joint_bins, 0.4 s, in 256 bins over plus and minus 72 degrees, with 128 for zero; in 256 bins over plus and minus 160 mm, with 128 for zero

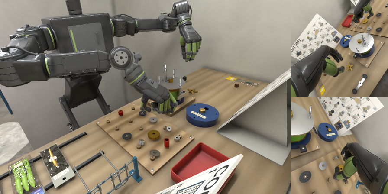R joints 85 24 -89 84 -113 57 -147, 580 -12 73, 0 0 -100, 84 55 0, 32, tips 16 15 108, 16 79 109, 6 43 74, -10 40 66, -21 39 59. L joints 74 72 -56 114 82 -73 16, 466 292 172, -1 0 -100, -91 42 1, 20, tips 15 -29 124, 24 -64 125, 6 -64 125, -10 -40 66, -21 -39 60. Torso joints 360. Base. Camera 919 -343 408, -67 55 -49, 66 75 -7

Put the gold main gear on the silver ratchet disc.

123 134 127 122 128 121 122 84 128 128 128 128 128 128 128 128 128 128 128 128 128 128 128 128 128 128 128 128 128 128 54 128 128 128 128 128 128 128 128 128 128 128 128 128 128 128 128 128 128 128
